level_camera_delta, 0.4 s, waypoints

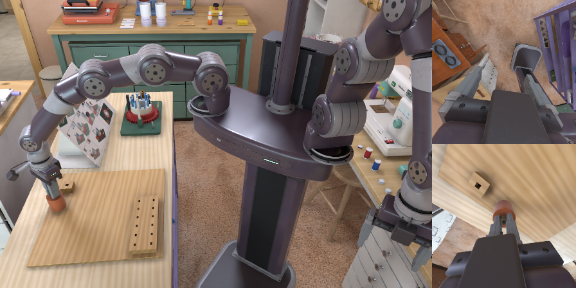R -521 831 779, 0 100 0, 83 0 -56, 14. L 369 584 403, 0 100 0, -85 0 53, 94. Base. Camera 1738, 2 62 79, 100 -3 0

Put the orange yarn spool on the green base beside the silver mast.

R505478511500502500486 L500500500 B500500500
